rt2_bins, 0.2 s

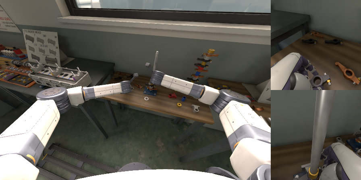R 664 -178 107, 41 28 -87, 56 -83 0, 23, tips 15 20 125, 15 72 126, 7 44 69, -10 41 61, -22 40 55. L 666 3 46, 29 -40 -87, -81 -59 0, 12, tips 15 -28 124, 15 -66 125, 7 -43 65, -10 -41 58, -21 -40 52. Base. Head -4 46. Camera 131 -5 583, 69 -5 -72, -7 -100 0

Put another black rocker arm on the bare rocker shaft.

0 128 128 128 128 128 128 197 128 128 128 128 128 128 128 127 131 128 129 128 127 129 128 128 128 128 128 128 128 255 128 128 128 128 128 128 128 128 128 128 128 128 128 128 128 128 128 128 128 128
